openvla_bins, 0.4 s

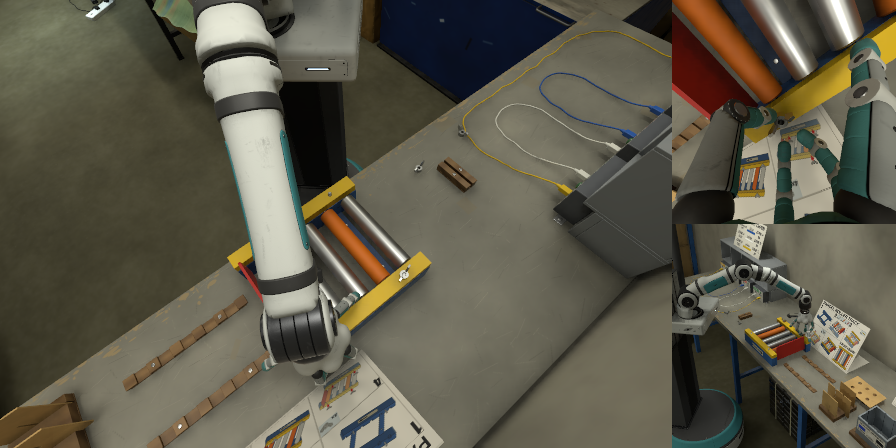R -24 223 570, 7 44 89, 60 70 -39, 35, tips 0 -27 146, 102 -33 138, 15 19 146, -14 20 146, -101 -33 139. Camera 721, -7 -44 -90

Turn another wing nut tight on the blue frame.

130 128 128 128 128 128 71 128 130 129 133 127 123 128 128 128 128 128 128 124 127 124
